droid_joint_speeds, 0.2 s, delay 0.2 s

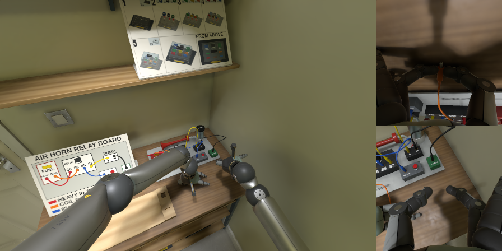R joints -7 19 -7 117 1 -62 113, 577 -289 156, 74 -10 -67, -13 -99 1, 24, tips 0 -21 145, 23 101 131, 0 20 147, -23 102 129. L joints 59 -10 -89 41 -57 -29 39, 574 -107 1, 21 -7 -98, 4 100 -6, 6, tips 0 15 128, 23 -97 134, 0 -9 130, -23 -90 139. Torso joints 905. Base. Camera 138 -17 792, 75 -14 -64, -18 -98 0

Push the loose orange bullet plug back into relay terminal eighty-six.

[0.00, 0.00, -0.01, 0.01, 0.01, 0.00, 0.00, 0.81, 0.000, 0.000, 0.000, 0.000, 0.000, 0.000, 0.000, 0.000, 0.000, 0.000, 0.000, 0.000, 0.04, 0.06, 0.05, 0.15, -0.10, -0.05, 0.08, 1.00, 0.000, 0.000, 0.000, 0.000, 0.000, 0.000, 0.000, 0.000, 0.000, 0.000, 0.011, 0.000, 0.000, 0.000, 0.000, 0.00]
